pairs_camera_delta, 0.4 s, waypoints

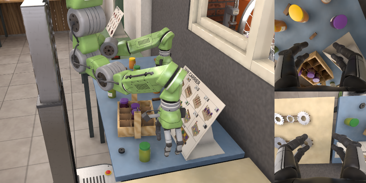R 105 178 920, 1 88 48, -23 -47 85, 66, tips 18 -41 147, 18 41 147, -18 41 147, -18 -41 147. L 148 -70 1548, -1 88 47, 87 24 -42, 66, tips 19 41 146, 18 -41 146, -18 -41 146, -18 41 146. Base. Camera 841, -1 -88 -48

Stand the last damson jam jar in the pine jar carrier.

R: position x=+1 y=+1 z=+0 rotation rx=+0.0 ry=+0.0 rz=+0.1 grip=-1 thumb thumb_x=+0 thumb_y=+0 thumb_z=+0 index index_x=+0 index_y=+0 index_z=+0 middle middle_x=+0 middle_y=+0 middle_z=+0 ring ring_x=+0 ring_y=+0 ring_z=+0 | L: position x=+94 y=+20 z=+45 rotation rx=+0.6 ry=+6.4 rz=+2.7 grip=+1 thumb thumb_x=+0 thumb_y=-1 thumb_z=+0 index index_x=+0 index_y=+0 index_z=+0 middle middle_x=+0 middle_y=-1 middle_z=+0 ring ring_x=+0 ring_y=+0 ring_z=+0 | base forward=+0 left=+0 turn_left=+0.0
